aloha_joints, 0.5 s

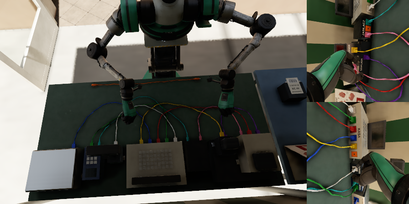R joints 25 49 -29 116 16 -68 -4, 542 -283 113, 36 -54 -77, 84 55 1, 14, tips 15 26 124, 16 68 125, 6 44 74, -10 40 66, -21 39 59. L joints 84 70 -92 117 31 -55 20, 551 295 150, 37 51 -77, -82 57 -1, 14, tips 15 -26 124, 15 -68 126, 6 -44 74, -10 -40 66, -22 -39 60. Torso joints 289. Base. Camera 841 -124 1099, -37 1 -93, 7 100 -2
[1.467, 1.214, -1.607, 2.036, 0.545, -0.962, 0.346, 0.15, 0.015, -0.026, 0.124, 0.015, -0.068, 0.126, 0.006, -0.044, 0.074, -0.010, -0.040, 0.066, -0.022, -0.039, 0.060, 0.437, 0.856, -0.503, 2.031, 0.273, -1.179, -0.074, 0.15, 0.015, 0.026, 0.124, 0.016, 0.068, 0.125, 0.006, 0.044, 0.074, -0.010, 0.040, 0.066, -0.021, 0.039, 0.059, 0.289, 0.000, 0.000, 0.000]

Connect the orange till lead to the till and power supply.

[1.434, 1.101, -1.626, 1.968, 0.453, -1.298, 0.663, 0.14, 0.016, -0.026, 0.124, 0.015, -0.068, 0.126, 0.006, -0.043, 0.074, -0.010, -0.040, 0.066, -0.021, -0.039, 0.060, 0.481, 0.762, -0.492, 1.967, 0.070, -1.473, 0.135, 0.15, 0.015, 0.026, 0.124, 0.015, 0.068, 0.125, 0.006, 0.043, 0.074, -0.010, 0.040, 0.065, -0.021, 0.039, 0.059, 0.290, 0.000, 0.000, 0.000]
